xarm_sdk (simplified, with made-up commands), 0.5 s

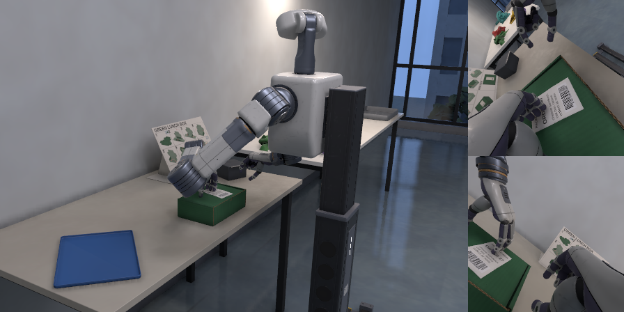R 341 -151 922, 53 6 -85, 84 9 53, 23, tips 15 21 125, 15 73 125, 6 44 74, -10 40 66, -22 39 60. L 428 23 875, 9 4 -99, -3 100 4, 80, tips 15 -1 124, 20 -98 124, 3 -94 124, -12 -92 122, -28 -94 107. Base. Camera -541 1512 1509, 48 -84 -26, -86 -50 3
right.set_servo_cartesian([341.3, -150.8, 922.0, 148.0, -0.3, 96.1])
right.set_gripper_position(201)
right.move_thumb(14.9, 20.6, 124.6)
right.move_index(15.3, 72.9, 125.3)
right.move_middle(6.4, 43.7, 74.2)
right.move_ring(-10.2, 40.4, 66.2)
right.move_little(-21.8, 38.7, 59.7)
left.set_servo_cartesian([428.3, 23.4, 874.7, 177.6, 5.5, -178.4])
left.set_gripper_position(705)
left.move_thumb(14.7, -1.4, 124.1)
left.move_index(19.6, -98.2, 124.1)
left.move_middle(3.1, -93.9, 124.4)
left.move_ring(-12.3, -92.2, 121.6)
left.move_little(-27.7, -93.6, 107.5)
base.move(0.0, 0.0, 0.0)

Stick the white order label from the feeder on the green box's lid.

right.set_servo_cartesian([362.9, -248.1, 940.6, 150.3, -0.2, 99.7])
right.set_gripper_position(204)
right.move_thumb(14.7, 20.0, 124.7)
right.move_index(15.1, 72.3, 125.3)
right.move_middle(6.3, 44.0, 74.0)
right.move_ring(-10.2, 40.4, 65.9)
right.move_little(-21.5, 38.7, 59.7)
left.set_servo_cartesian([373.9, 33.9, 867.3, 175.8, 4.9, -178.9])
left.set_gripper_position(653)
left.move_thumb(14.7, -1.4, 124.2)
left.move_index(22.3, -89.0, 125.4)
left.move_middle(4.6, -91.0, 125.4)
left.move_ring(-12.3, -92.3, 121.6)
base.move(0.0, 0.1, 0.0)
